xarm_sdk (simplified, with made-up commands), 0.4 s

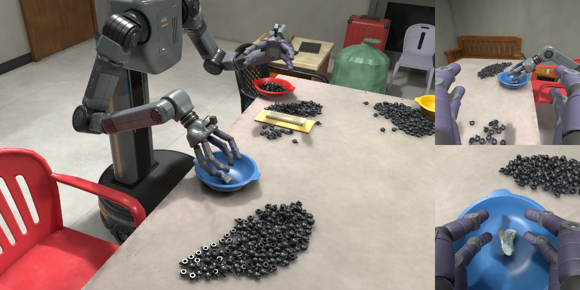R 578 -397 70, 77 -8 -64, -10 -99 0, 58, tips 22 -40 176, 22 38 176, -22 38 176, -22 -38 176. L 548 33 280, 16 -98 -7, -99 -16 -2, 151, tips 22 88 176, 22 -88 176, -22 -88 176, -22 88 176. Camera 1008 -1407 846, -35 76 -54, 90 43 2
right.set_servo_cartesian([577.8, -397.2, 70.4, -179.8, -50.3, -6.1])
right.set_gripper_position(326)
right.move_thumb(22.1, -39.6, 176.0)
right.move_index(22.1, 37.7, 176.0)
right.move_middle(-22.1, 38.0, 176.2)
right.move_ring(-22.1, -38.1, 176.4)
left.set_servo_cartesian([547.8, 33.5, 279.6, -164.9, -85.8, -96.0])
left.set_gripper_position(850)
left.move_thumb(22.1, 87.6, 175.9)
left.move_index(22.1, -87.7, 175.8)
left.move_middle(-22.1, -87.7, 175.8)
left.move_ring(-22.1, 87.7, 175.8)

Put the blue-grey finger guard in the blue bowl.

right.set_servo_cartesian([569.0, -396.1, 142.4, -179.7, -50.2, -6.2])
right.set_gripper_position(424)
right.move_thumb(22.1, -47.6, 175.9)
right.move_index(22.1, 47.4, 175.8)
right.move_middle(-22.1, 46.8, 175.8)
right.move_ring(-22.1, -46.9, 176.0)
left.set_servo_cartesian([547.8, 33.5, 279.7, -164.9, -85.8, -96.0])
